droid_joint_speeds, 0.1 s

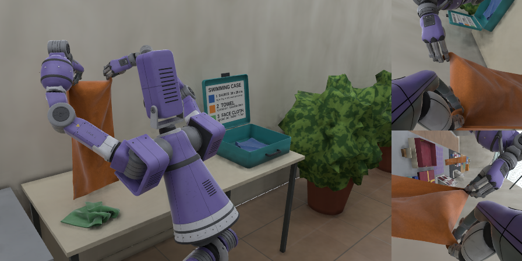R joints 137 39 -55 87 90 -74 -49, 569 -108 596, 82 0 -58, 5 100 7, 0, tips 18 45 122, 23 57 126, 3 56 125, -12 51 121. L joints 143 28 -56 62 98 -91 -50, 569 109 597, 57 0 -82, -7 100 -5, 1, tips 16 -44 122, 21 -60 125, 4 -60 125, -13 -54 122. Torso joints 427. Base. Camera -783 974 922, 57 -75 -33, -79 -61 3

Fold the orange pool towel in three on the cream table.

[-0.01, 0.03, 0.01, 0.01, 0.02, 0.00, -0.02, 1.00, 0.000, 0.000, 0.000, 0.000, 0.000, 0.000, 0.000, 0.000, 0.000, 0.000, 0.000, 0.000, 0.01, -0.03, -0.01, -0.01, -0.01, 0.01, 0.02, 1.00, 0.000, 0.000, 0.000, 0.000, 0.000, 0.000, 0.000, 0.000, 0.000, 0.000, 0.000, 0.000, 0.000, 0.044, -0.140, -0.12]
